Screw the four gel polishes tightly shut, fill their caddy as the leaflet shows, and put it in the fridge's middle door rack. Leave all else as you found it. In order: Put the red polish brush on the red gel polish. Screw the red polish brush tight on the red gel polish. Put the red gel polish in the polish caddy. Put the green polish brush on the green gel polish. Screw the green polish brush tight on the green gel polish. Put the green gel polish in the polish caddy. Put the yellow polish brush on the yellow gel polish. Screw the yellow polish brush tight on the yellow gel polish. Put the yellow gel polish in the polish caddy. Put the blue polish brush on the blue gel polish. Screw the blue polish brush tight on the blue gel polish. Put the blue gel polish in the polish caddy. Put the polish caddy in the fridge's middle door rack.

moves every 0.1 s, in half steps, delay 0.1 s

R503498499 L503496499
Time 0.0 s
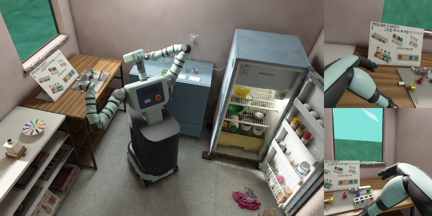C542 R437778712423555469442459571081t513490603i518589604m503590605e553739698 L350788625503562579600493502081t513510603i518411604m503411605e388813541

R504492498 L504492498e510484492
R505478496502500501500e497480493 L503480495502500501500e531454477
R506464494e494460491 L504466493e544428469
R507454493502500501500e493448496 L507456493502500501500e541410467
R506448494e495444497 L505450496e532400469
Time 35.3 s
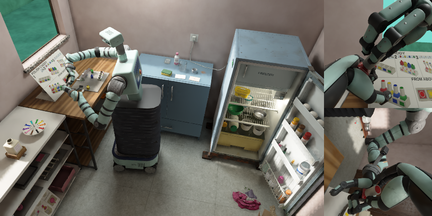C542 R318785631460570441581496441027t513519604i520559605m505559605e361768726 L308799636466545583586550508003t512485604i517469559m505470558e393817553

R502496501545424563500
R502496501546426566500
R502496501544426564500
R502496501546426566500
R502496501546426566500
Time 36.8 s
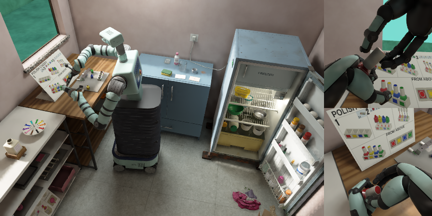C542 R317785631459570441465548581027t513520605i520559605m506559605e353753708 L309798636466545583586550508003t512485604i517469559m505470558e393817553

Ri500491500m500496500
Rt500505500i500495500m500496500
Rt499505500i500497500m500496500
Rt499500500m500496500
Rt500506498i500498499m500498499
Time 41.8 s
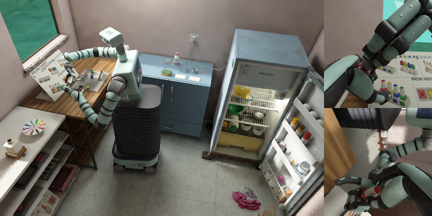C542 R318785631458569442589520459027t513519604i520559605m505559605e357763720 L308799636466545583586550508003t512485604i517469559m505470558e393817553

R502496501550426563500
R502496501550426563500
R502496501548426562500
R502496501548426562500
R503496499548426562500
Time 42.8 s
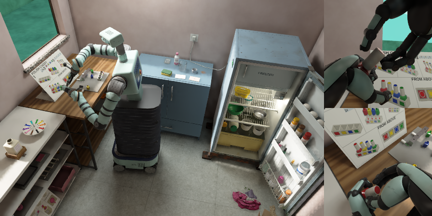C542 R318785630458570442473551582028t513519604i520559605m505559605e353751707 L309798636466544583586550508003t512485604i517469559m505470558e393817553

hold
hold
hold
R503498502
R502498504
hold
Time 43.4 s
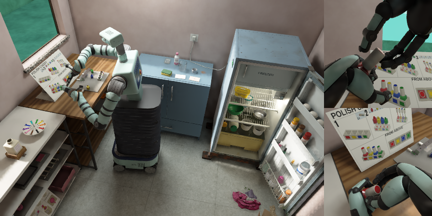C542 R318785630458570443466546582028t513519604i520559605m505559605e353751707 L309798636466545583586550508003t512485604i517469559m505470558e393817553

R502498501
hold
hold
R504496501502502501500t500503500i500498500m500498500
R504496501503504502500t500508500i500493500m500492500
R503496499502504501500t500505500i500495500m500496500
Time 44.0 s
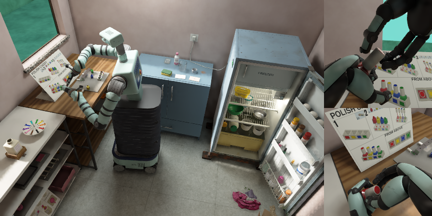C542 R318785631457570444466545583025t513520604i520558605m505558605e353751707 L309798636466545583586550508003t512485604i517469559m505470558e393817553

R503498499t500509498i500496499m500497499
Rt499500500i500499500m500499500
Ri500497500m500496500
Rt500497501m500497501
R502496501497504498500i500496500m500496500
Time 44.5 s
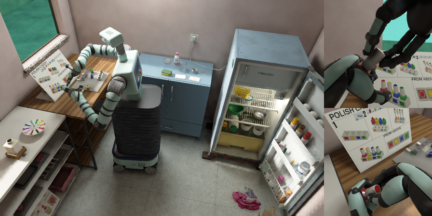C542 R318785630456570445468545583015t513525604i520553605m505553605e352750706 L309799636466545583586550508003t512485604i517469559m505470558e393817553

R502496501487520484500t501506498i500498499m500498499
R503498502475538469500t502519494i499493498m499493497
R502498501470548461500t502524491i498491496m499491495
R502496501469550460500t502521492m499490495
R503496502470550461500t503523490i498489495m500489494
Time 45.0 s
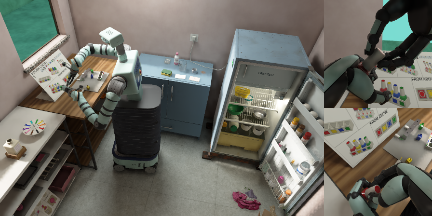C542 R318785630456570444499562579010t513527604i520550605m505551605e352748706 L309799636466545583586550508003t512485604i517469559m505470558e393817553

R503498502470550461500t503525488i498488495m500487493
R503496502469550460500t504528486i498487494m500486492
R503496502469550460500m499486493
R503498502469548460500
R503498502467548462500
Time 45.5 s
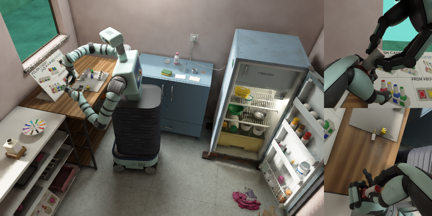C542 R318785630456571445557569544009t512528604i520549604m506551605e353748708 L309798636466545583586551508003t512485604i517469559m505470558e393817553

R503498502467550462500
R503496502469550460500
R503496502469550460500
R503498502467550462500
R503498502467550462500
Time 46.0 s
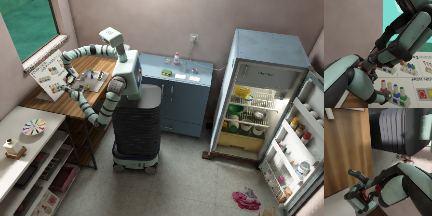C542 R318785630456571445588546488009t512529603i520550604m504551605e355755714 L309798636466545583586551508003t512485604i517469559m505470558e393817553

R503498502467550462500
R503498499467548462500
R503496499469550460500
R504496501469550460500m500484492
R504496501467550462500
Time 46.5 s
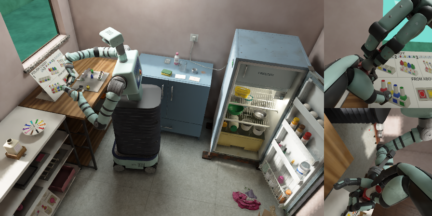C542 R318785630456571445579501438008t509529603i520549604m504551605e360767724 L309798636466545583586550508003t512485604i517469559m505470557e392817552

R503496499467550462500t511526488m501484491
R503496499467550462500e529528533
R502496501467550462500i497487494m504488493
R502496501469548463500
R503496499481530478500
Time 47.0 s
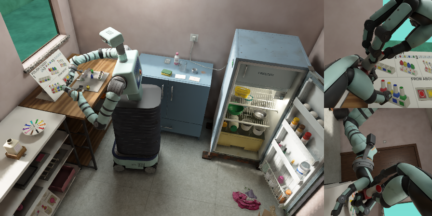C542 R318785631457571445533456417004t505532602i521548604m500548604e367775733 L309798636467545583586550507003t512485604i517469559m505471557e392816552

Rt515523489i496488495m503486492
hold
hold
R503494499t511523489i497491496m505490495
hold
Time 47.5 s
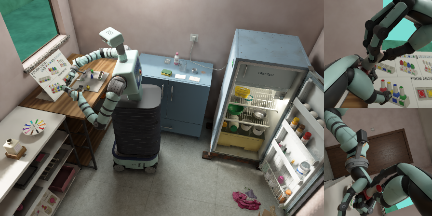C542 R318785630456571445518447417003t505532602i521548604m500549604e369775735 L309798636467545583586550507003t512485604i517469559m505471557e392816552

Rt510519491i497492497m504491495
R504496501498500499500t508505498i496497499m501498498
R504496501t506489502i498506500m501509500
Rt506483503i499510500m501512501
R504496501t506484502i500510500m501512501
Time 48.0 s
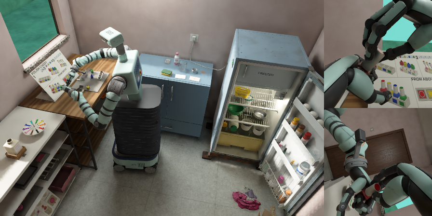C542 R318785631456571444518446418010t508530602i521553605m504552604e369775735 L309798636466545583586550508003t512485604i517469559m505471557e393817552

Rt503489501i499506500m501506501
R503498499507488512500t501497500
R501500498519466529500t499500500i499500500
R503502499519458548500m500499500
R506502499509464563500
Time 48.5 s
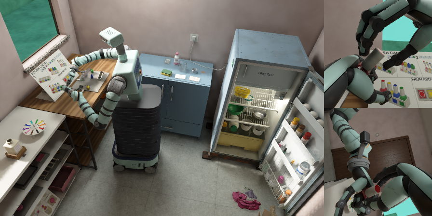C542 R318785631456570444533454417034t513516604i520562605m506563605e368776733 L309798636466545583586550508003t512485604i517469559m505471558e393817553

R506504502499470568500t500501500
R505504503491468568500
R502506504487466568500e520556473
R501506503484462566500
R498506503478458562500
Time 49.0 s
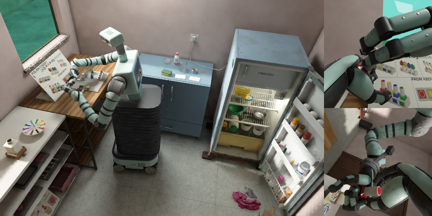C542 R318786631443534426577490437033t513516604i520562605m506562605e372790728 L309798636466545583586550508003t512485604i517469559m505471558e393817553

R496506502476456559500
R497502501482464543500
R500498500491484521500
hold
R503498499500500500500
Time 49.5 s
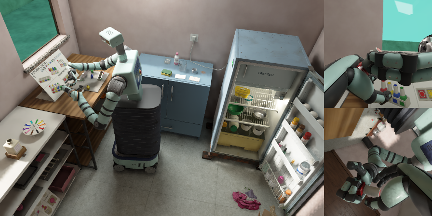C542 R318786631463498407591519464033t513517604i520562605m506562605e372796718 L308799636466545583586550508003t512485604i517469559m505471558e393817553

hold
hold
R502498501501504503500t500505500i500496500m500495500
R503496499502508508500
R503496499500510512500i500496500m500495500
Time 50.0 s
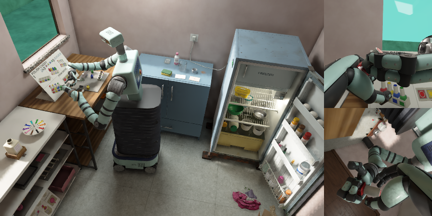C542 R318787631463498407591520463031t513517604i520561605m506561605e372797718 L308799636466545583586550508003t512485604i517469559m505471558e393817553

R502498501496508509500t500504500i500496500m500495500
Rt500504500i500496500m500495500
Rt500504500i500496500m500495500
Rt500504500i500496500m500495500
Rt500504500i500496500m499500500
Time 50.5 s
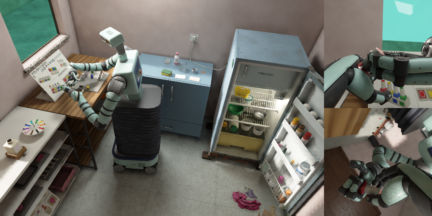C542 R317787631458494409587525458017t513524604i520555605m506553605e375799718 L309798636466545583586550508003t512485604i517469559m505471558e393817553

R503496499t500499500i500496500m500501499
Ri500496500
Rt500505499i499499500m500495499
Rt501511497i499497498m500493498
Rt501515496i499495498m499492498
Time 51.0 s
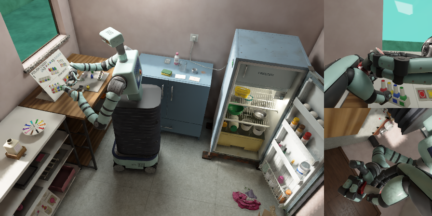C542 R318786631458494409587525458015t513525605i520551606m505553605e375799718 L309798636466545583586550508003t512485604i517469559m505471558e392817553

Ri499494498
hold
hold
Rm500492497
R502496497
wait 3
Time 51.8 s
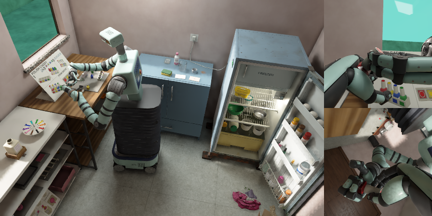C542 R318786630458494409587525458012t513527604i520551605m505551605e374799718 L309798636466544583586550508003t512485604i517469559m505471558e392817552

L502498501500498500500i500499498m500498498
L502498501500496500500i500500501m500500499
L502496501499498502500t500501500m500499500
L502496501499502502500t500499500i500499500m500500499
R503498499 Lt500498500i500499499
R503496502 Lt500497500i500500502m500500502
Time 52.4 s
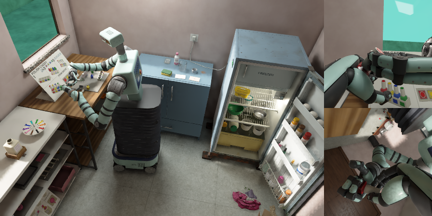C542 R318786630458494409587525458012t513527604i520551605m505551605e374799718 L308798636466544583586550508003t512486604i517469561m505471559e393817553

R510484514 Lt500498500i501494527m499489528
R519468529 Lt500500501i501472542m498470542
R529462547501504498500 Lt500502500i502473535m499471536
R535464563502510494500t499512496i500497499m500492496 Lt500502500i501476516m499479516
R540488586503520485500 Li499489504m500489505
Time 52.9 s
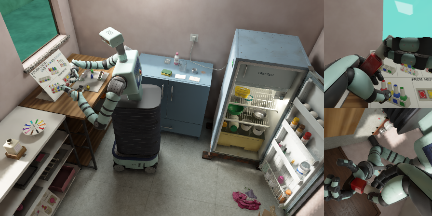C542 R321781637456495410587524457011t513527604i520550605m505552606e377798724 L308798636466544583586550508022t512484605i518450600m504449599e392817553

R541512603503530478500 Li500493502m500493503
R540522607504534476500
R540524607506534476500 Li500497501m500497501
R540524607506534476500 L503498499
R538526606505534474500
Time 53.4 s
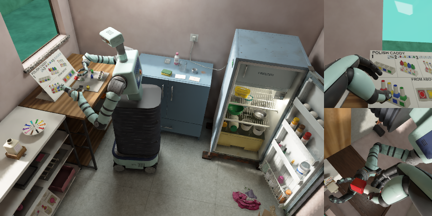C542 R331784665434510426575511435011t513527604i520550605m506552605e401799747 L308798636466545583586551508036t512485604i518437605m504437605e392817553

R538526606505534474500 Li500499500
R538524606506534476500
R537524605506534476500e599456538
R537524605505534474500e597454530
R537524605506536476500e590454520
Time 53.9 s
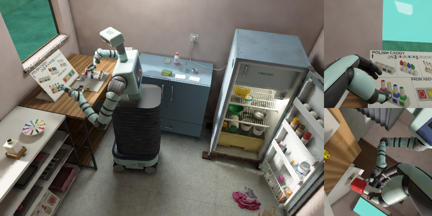C542 R341793695418531452551500414011t513527604i520550605m506552605e430790761 L309798636466545583586551508037t512485604i518435605m504436605e393817553

R536526607506536476500e583454511
R536526607506536476500
R536524607507536474500
R536524607507536474500
R533528603506534476500
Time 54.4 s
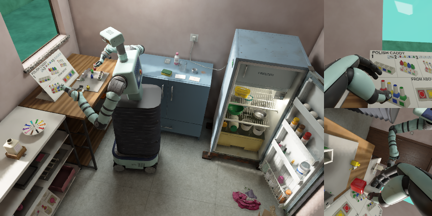C542 R351801726417553482519496402011t513527604i520550605m506552605e453778764 L309798636466545583586551508037t512486604i518435605m504436605e393817553

R524546573505526482500m499491495e528484497
R515562543504516491500e513504494
R507556519502508497500e504522491
R504542505
R504524501
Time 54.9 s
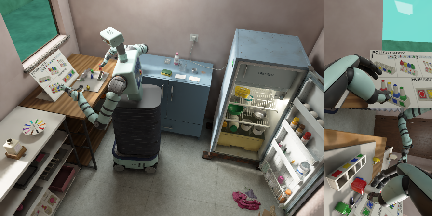C542 R356815743423564500499498400011t513527604i520550605m505551605e460777763 L308798636466545583586551508037t512486604i518435605m504436605e392817553

R504504498501500498500
hold
R501496498
hold
hold
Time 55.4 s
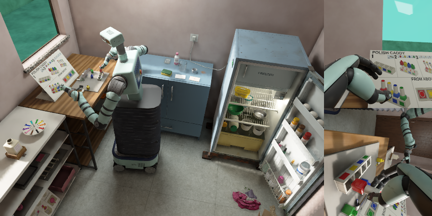C542 R357818744424565500499499400011t513527604i520550605m505551605e460778762 L309799636466545583586550508037t512486604i518435605m504436605e392817553

R502498497506504499500
R502498497509506497500
R503496495509506497500
R502496494508504498500
hold
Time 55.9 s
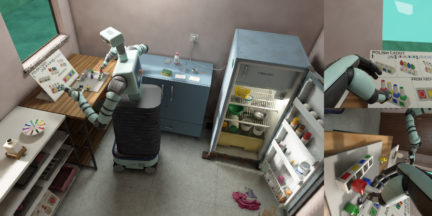C542 R357818743426566507495505400011t513527604i520550605m505551605e460776763 L309798636466545583586551508037t512486604i518435605m504436605e392817553

hold
R503496499500502500500
Rt499513496i499498500
hold
hold
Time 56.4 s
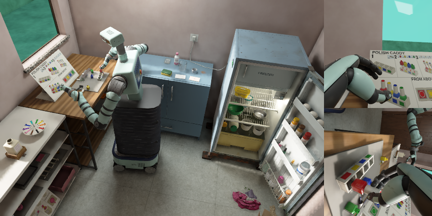C542 R357818743426566509494506400011t513527604i520550605m505551605e460775763 L309798636466545583586551508037t512486604i518435605m504436605e392817553

hold
hold
R501498498501500498500
R501502498500500493500
R501504498500502493500
R501504498
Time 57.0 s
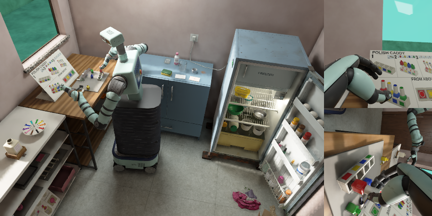C542 R357819743427568509494506400011t513527604i519550605m505551605e459774764 L309798636466545583586551508037t512486604i518435605m504436605e392817553

R502506497
R501506498
R501506498
R501508498
R503508499
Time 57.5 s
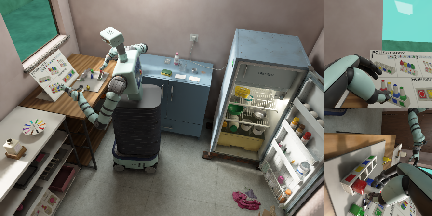C542 R357822743428569509493506400011t513527604i520550605m505551605e459775764 L309798636466545583586551508037t512486604i518435605m504436605e392817553

R503506499
R502506497
R502506497
R501504498
hold
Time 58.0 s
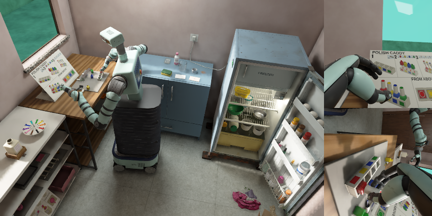C542 R357825743428569509493506400011t512527604i519550605m505551605e459777763 L309798636466545583586551508037t512486604i518435605m504436605e392817553

hold
R501498498t499510497i500499499m500493497
Rt500504499i500499500m500497499
Rt500499500i500501500m500501500
Rt500499500i500501500m500501500
Rt500499500i500502500m500502500
R501492498t500498500i500503500m500502500
R501466498t500495500i500506500m500505500
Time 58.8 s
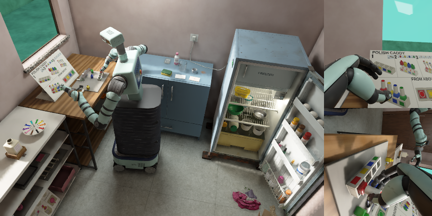C542 R357825743428569509493506400015t512525605i520551605m505553605e459777763 L309798636466545583586551508037t512486604i518435605m504436605e392817553

R496444495499500497500t500493500i500508500m500507500e491456518
R466454475497504491500e449444531
R431476452493508481500t501497500e398448536
R411496439492510476500
R403510437492512476500
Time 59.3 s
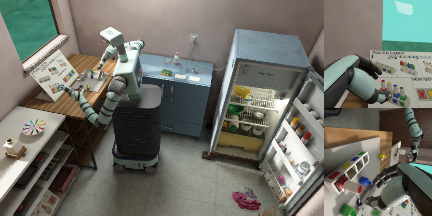C542 R346817736437577509490503401030t512518605i520560605m505560605e439764770 L309798636466545583586551508037t512486604i518435605m504436605e392817553

R400514437493512474500
R401514436493512474500
R402514434492512476500
R407514437492512476500
R428510449494508480500
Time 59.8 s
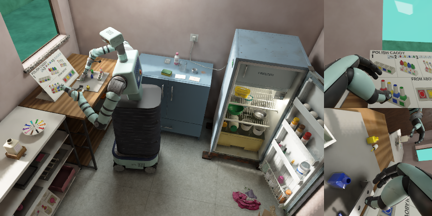C542 R322822721457590510479500402030t513518605i520560605m505561605e410771766 L309799636466545583586550508037t512486604i518435605m504436605e393817553

R450506463496506488500
R475500479499504494500
hold
R502496497
hold
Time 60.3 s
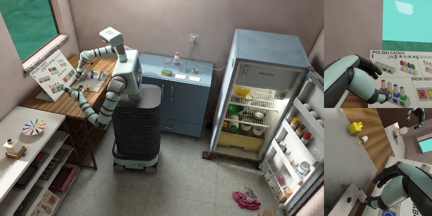C542 R310824713468594509474500403030t513518605i520560605m505561605e395776759 L309798636466545583586550508037t512486604i518435605m504436605e393817553

R501498498
hold
hold
R501496498
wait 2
R496516499t500502500i500499500m500499500
R490532501500498500500t500505499
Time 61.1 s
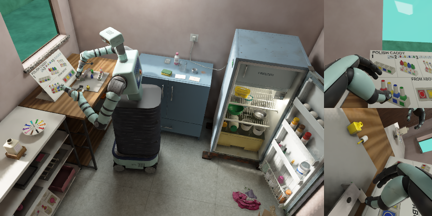C542 R309825713467594509474500403030t513518605i520560605m505561605e395776759 L309798636466545583586551508037t512486604i518435605m504436605e393817553

R487534501t500501500
R489530502
R492526502t500499500
R494524501
R497512501
